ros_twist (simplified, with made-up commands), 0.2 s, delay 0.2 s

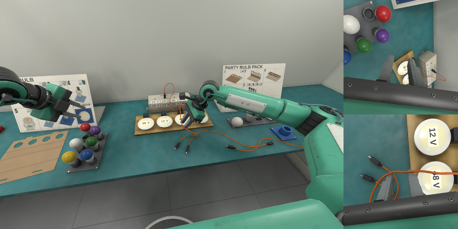R 546 -139 84, 1 43 -90, 100 8 5, 28. L 553 293 219, 49 -24 -84, 72 -43 54, 28. Base. Camera 137 -12 539, 73 -11 -68, -15 -99 0

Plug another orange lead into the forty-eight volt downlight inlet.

right_twist: {linear: {x: -0.099, y: 0.038, z: -0.028}, angular: {x: 0.32, y: 0.27, z: 1.17}}
right_gripper: {position: 0.028}
left_twist: {linear: {x: 0.000, y: 0.000, z: 0.000}, angular: {x: 0.00, y: 0.00, z: 0.00}}
left_gripper: {position: 0.028}
cmd_vel: {linear: {x: 0.000, y: 0.000}, angular: {z: 0.00}}
